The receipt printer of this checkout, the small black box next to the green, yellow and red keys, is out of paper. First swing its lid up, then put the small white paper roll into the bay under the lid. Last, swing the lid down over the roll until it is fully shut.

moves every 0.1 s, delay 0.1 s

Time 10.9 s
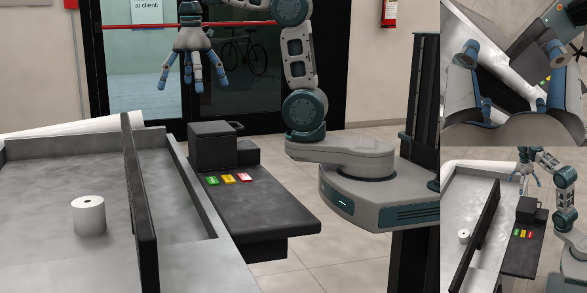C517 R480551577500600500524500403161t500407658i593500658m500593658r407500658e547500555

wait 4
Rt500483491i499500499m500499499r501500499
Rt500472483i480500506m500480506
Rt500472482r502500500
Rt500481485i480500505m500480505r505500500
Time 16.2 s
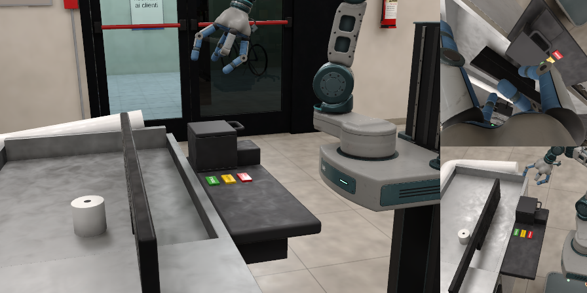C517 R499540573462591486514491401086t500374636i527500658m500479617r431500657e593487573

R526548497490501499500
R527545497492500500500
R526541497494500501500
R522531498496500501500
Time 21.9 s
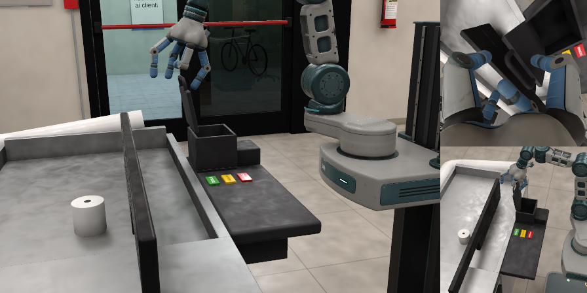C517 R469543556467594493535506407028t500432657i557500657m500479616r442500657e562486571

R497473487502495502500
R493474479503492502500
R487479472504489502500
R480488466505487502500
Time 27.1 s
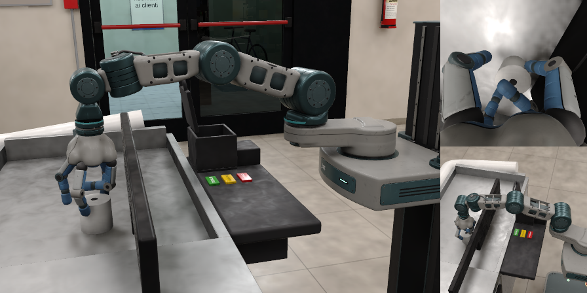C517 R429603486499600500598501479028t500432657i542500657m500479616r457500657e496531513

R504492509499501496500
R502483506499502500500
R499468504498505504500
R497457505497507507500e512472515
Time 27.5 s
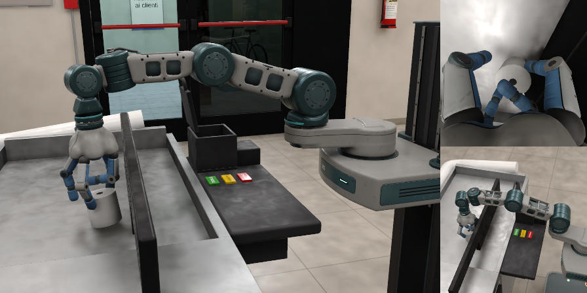C517 R431600490505600499597495477028t500432657i542500657m500479616r457500657e495530516

R498453506497510508500
R500455506497511508500
R501465504497510507500
R502476502498507504500
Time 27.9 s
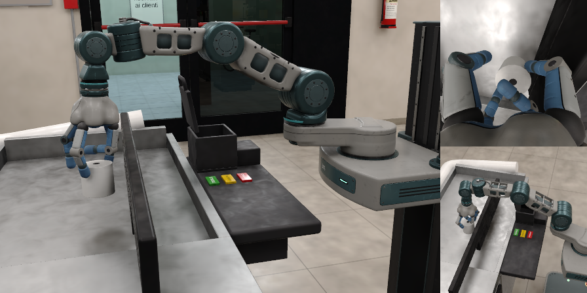C517 R429582492493600495593505465028t500432657i542500657m500479616r457500657e501518522

R501488502
hold
R500499500500500500500
hold
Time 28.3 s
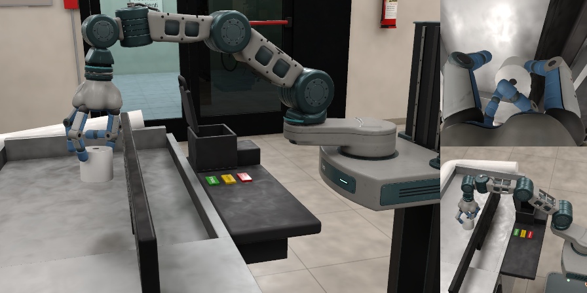C517 R430575493489599494591507459028t500432657i542500657m500479616r457500657e504513523

hold
R500500500t500491502
Rt500479498
Rt500467491
Rt500466487
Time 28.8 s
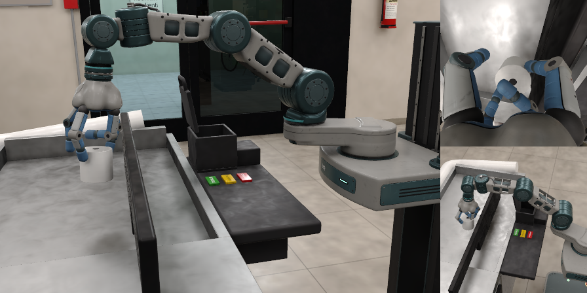C517 R430575493489599494591507459037t500423659i542500657m500479616r457500657e504513523

Rt500473488
Rt500482491
Rt500486492
Rt500488492
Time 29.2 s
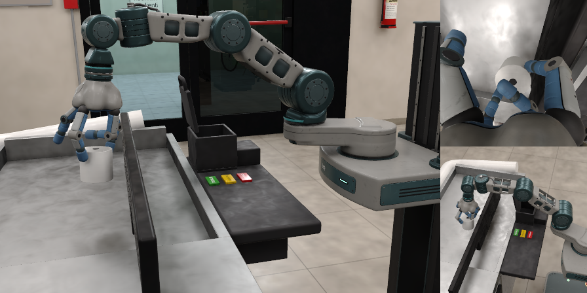C517 R430575493489599494591507459073t500387645i542500657m500479616r457500657e504513523

Rt500491493
hold
hold
R501490501499503502500
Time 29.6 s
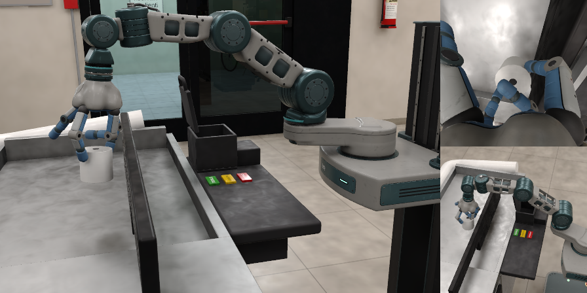C517 R430575493489599494591507459085t500375636i542500657m500479616r457500657e504513523

R503479503497507504500
R508467506496512505500
R513461507495515505500
R517460508494517504500
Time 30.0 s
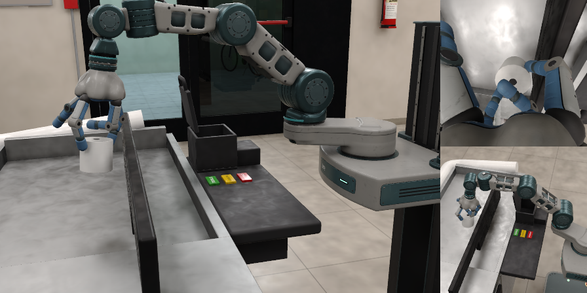C517 R431568494484598492586510450085t500375636i542500657m500479616r457500657e508508526

R521462509494518503500
R524467511494518501500
R528472511494518500500
R531476512494518498500
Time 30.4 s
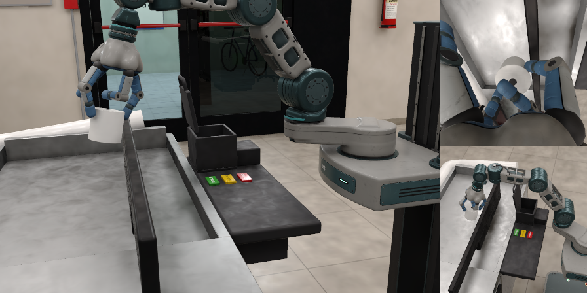C517 R439552497476596489570509429085t500375636i542500657m500479616r457500657e521497532

R534479514495518497500
R535484515495518496500
R537488516495517495500e526490524
R538491518496517494500e524492524
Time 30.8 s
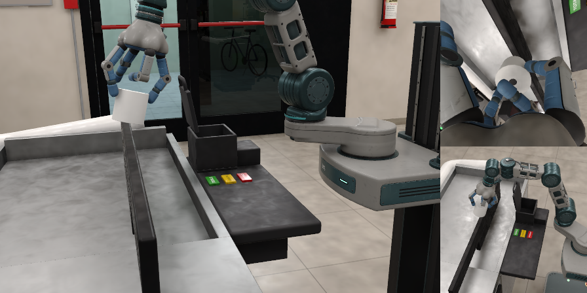C517 R453544502475596488548501412085t500375636i542500657m500479616r457500657e534490540

R538494520497518493500
R537498520497518493500
R537501522498518492500
R536503525498517492500
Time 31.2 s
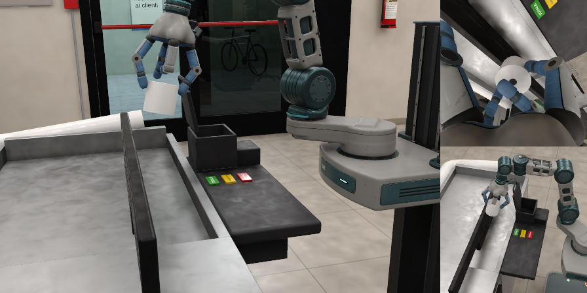C517 R469542509479597488523493403085t500375636i542500657m500479616r457500657e547487550

R534505527499517493500
R531508529499518493500
R529510531499518493500
R525511534500518494500
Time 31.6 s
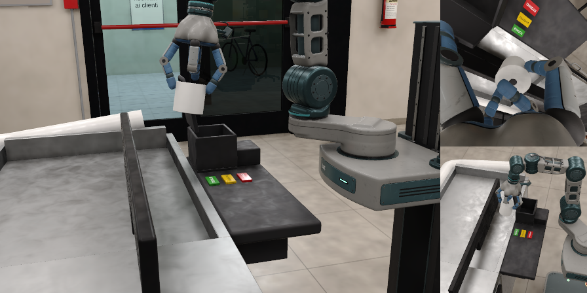C517 R484544519485598490497489401085t500375636i542500657m500479616r457500657e558485558

R522512536500518495500
R517514538500519495500
R512515541500519495500
R506516543501519496500
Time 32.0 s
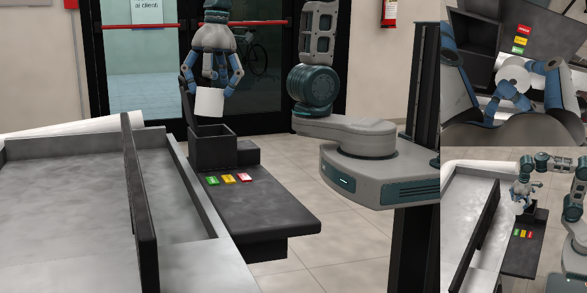C517 R494549534490599492469489405085t500375636i542500657m500479616r457500657e568486565

R502517544501518497500
R498517545501518497500
R494517544500517497500
R493514534500513497500
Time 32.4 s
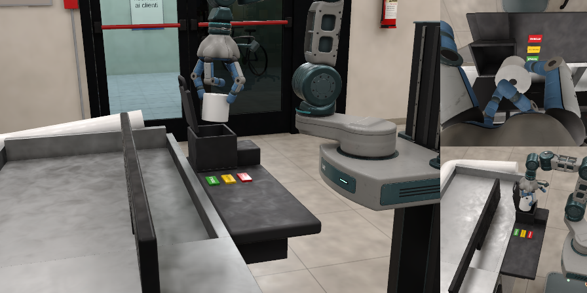C517 R497557552493600494444492417085t500375636i542500657m500479616r457500657e572486567

R494510523501509498500
R497505511501504499500
R499501503
hold
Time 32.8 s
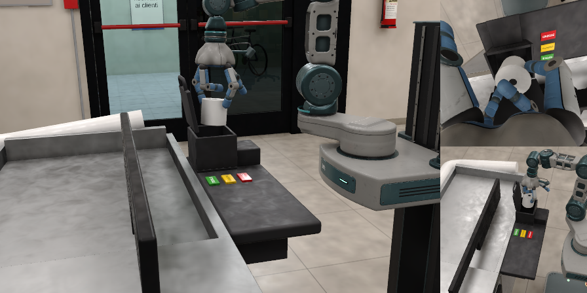C517 R495561563496600495433494426085t500375636i542500657m500479616r457500657e569485568

hold
hold
R500509500501500500500
R499519500502500499500
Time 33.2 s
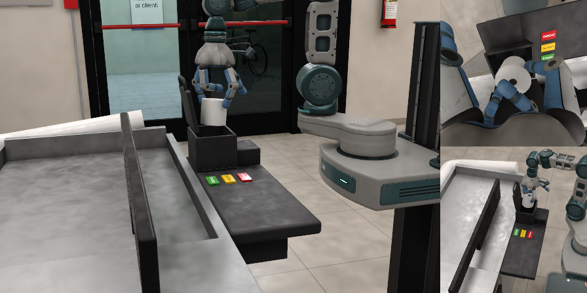C517 R495561563496600495433494426085t500375636i542500657m500479616r457500657e569485568

R498527499
R497530499501500499500
R498529499e487501502
R499526499
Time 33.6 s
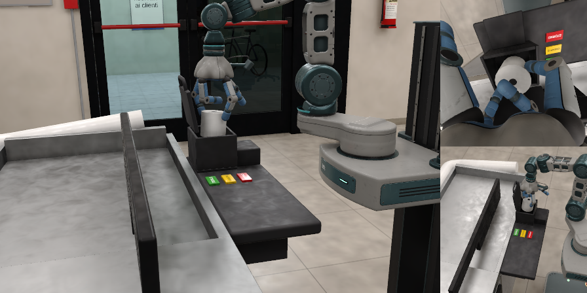C517 R494572563497600497433496426085t500375636i542500657m500479616r457500657e565485568

R499521500
R499517500
R499514499
R500512500
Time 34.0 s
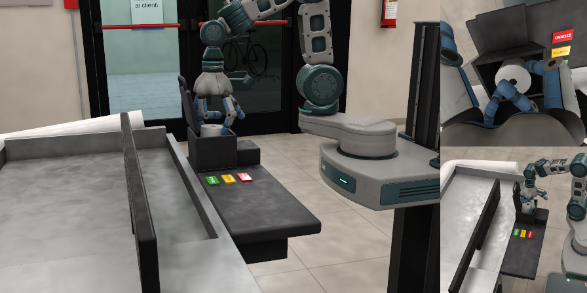C517 R494582563498600497433497426085t500375636i542500657m500479616r457500657e560486568

R499511500
R499511500
R499510499
R500509499
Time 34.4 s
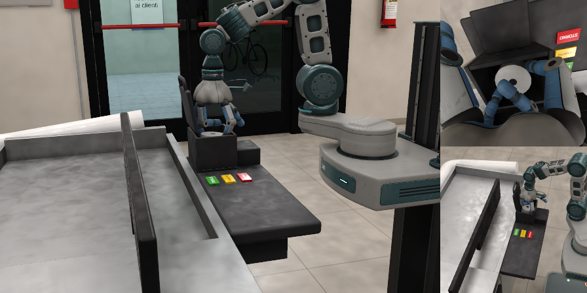C517 R493587563498600497433496426085t500375636i542500657m500479616r457500657e558486568

R500505500
hold
hold
R500500500i507500500r492500500
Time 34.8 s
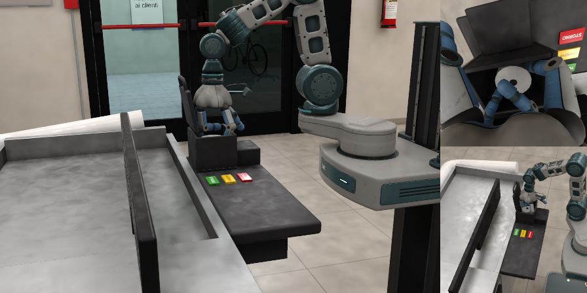C517 R493589563498600497433496426085t500375636i542500657m500479616r457500657e556486568

Ri511500500r489500500
Ri513500499r487500499
R500501500i513500499r492500500
R500500500i513500500r494500500
Ri514500501r494500501
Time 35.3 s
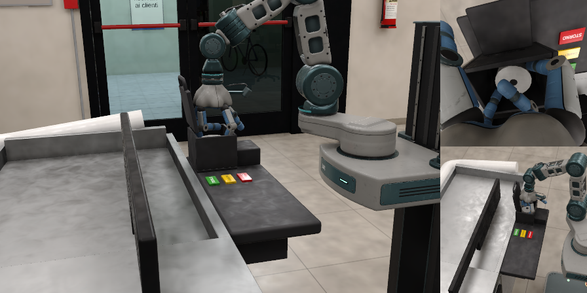C517 R493589563497600497433496425085t500375636i546500656m500479616r453500657e556487568

Ri512500502r495500502
R501501499i510500502
Ri507500502r494500502
Ri505500502r495500502
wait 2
R501492500
R502480500
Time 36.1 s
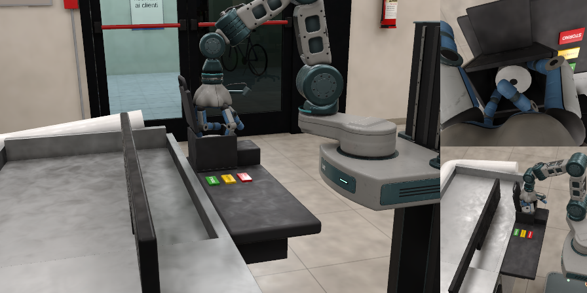C517 R493589563498600497434496425085t500375636i549500659m500479616r450500659e556487568

R502466500500500501500i495500498r504500498
R502457500500497501500i494500498
R500462500499495502500i495500498r504500498
R500480500499496502500
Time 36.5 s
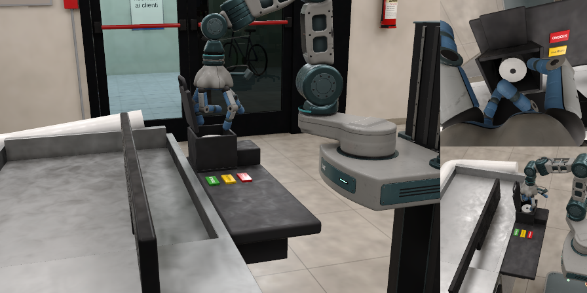C517 R494574563496600497435495424085t500375636i548500658m500479616r452500658e563486568

hold
hold
R500490500500499501500
R500479500500496502500
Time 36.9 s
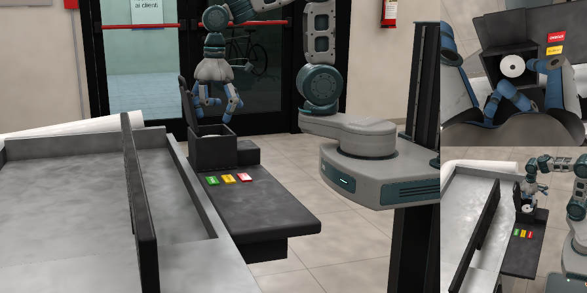C517 R494571563495600496437494422085t500375636i547500657m500479616r453500658e566485568

R499470500499491504500
R497467499499486506500
R496467498499483507500
R496470497500482507500
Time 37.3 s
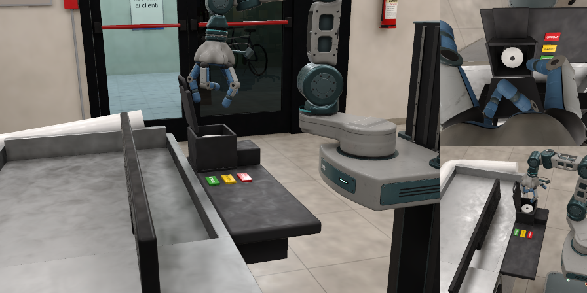C517 R493558563488599495450490414085t500375636i547500657m500479616r453500658e571485569

R496472497501483508500
R496473496501483508500
R495475495502482508500
R493478495502482507500
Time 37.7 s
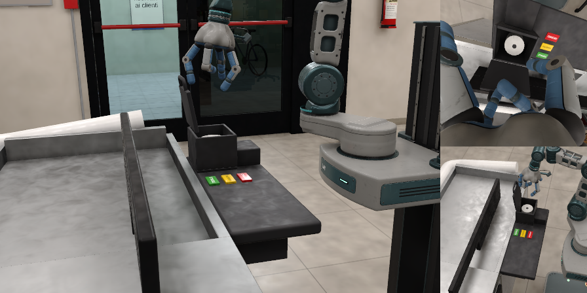C517 R491546561479597492475487404085t500375636i547500657m500479616r453500658e576486569

R489484493502483507500
R486490493502484506500
R483498493501488504500
R482504494501493502500
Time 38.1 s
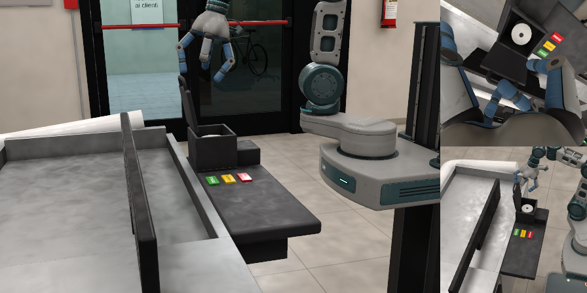C517 R486540559472596490501490401085t500375636i547500657m500479616r453500658e575486569

R485509495500497501500
R489512496
R495514499500500500500
R500513500
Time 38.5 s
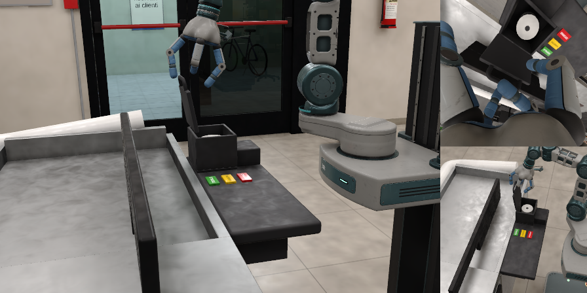C517 R480544557472595489505490401085t500375636i547500657m500479616r453500658e570485569

R506510501
R511506503
R517501506500499499500
R523497508499499498500
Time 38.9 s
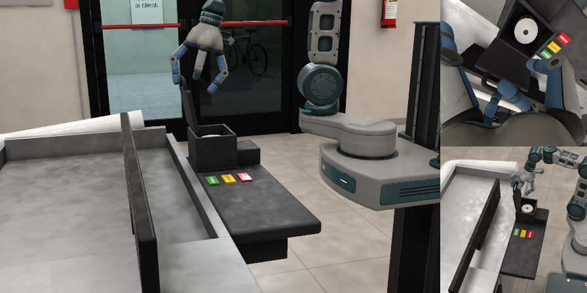C517 R483548558472595489506490401085t500375636i547500657m500479616r453500658e572485569

R531497511498498497500
R538500513498497496500
R541505514498497495500
R541511514498497495500
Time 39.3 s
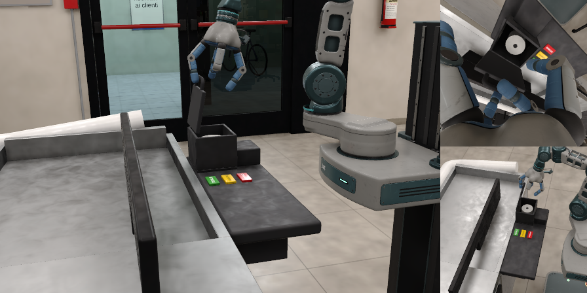C517 R497548562476596486508488401085t500375636i547500657m500479616r453500658e581486570

R539518514498497495500e525501506
R537523513498496495500
R533528512498496495500
R528532510497497495500
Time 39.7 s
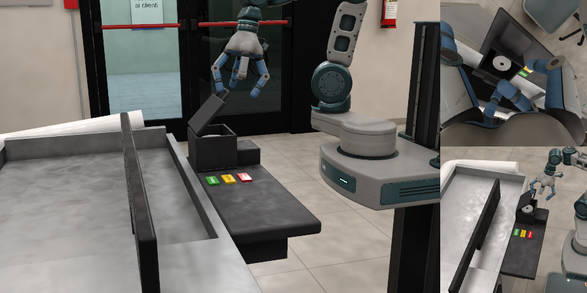C517 R513556566483597482512484402085t500375636i547500657m500479616r453500658e592487572

R522534508498497495500
R517533507498497496500
R511527505499498497500
R506519503499499498500
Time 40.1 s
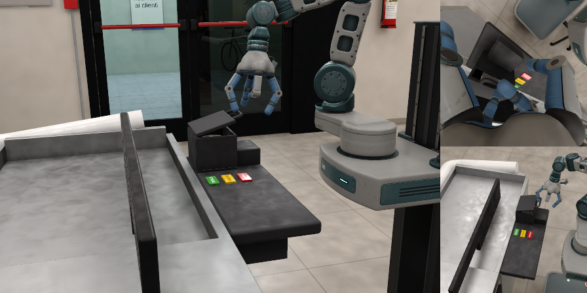C517 R522570569490597477515479403085t500375636i547500657m500479616r453500658e596487572

R503513501
R502511501500500499500
R501509501500499499500
R501508500
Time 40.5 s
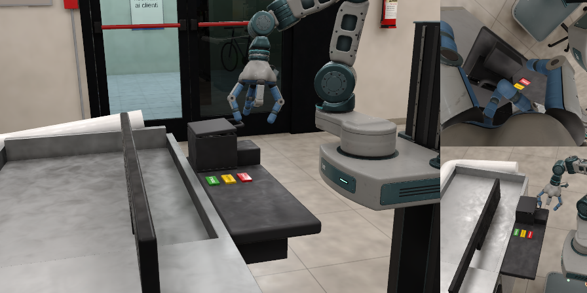C517 R524575570492597476516478404085t500375636i547500657m500479616r453500658e594486572

R501508500
R501509500500500499500
R500510500r500500501
R500510500e494499505
